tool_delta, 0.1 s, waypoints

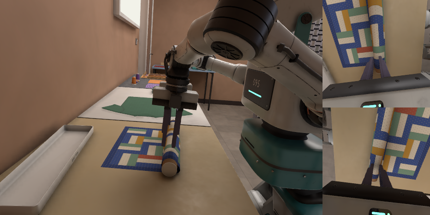R 68 296 890, 0 100 0, -100 0 3, 20. L 41 280 639, -6 100 0, 100 6 -3, 20. Base. Camera 353, 2 26 97, 100 -6 0

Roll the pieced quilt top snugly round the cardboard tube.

R501546501499500501499 L501523512512500500500 B500500500
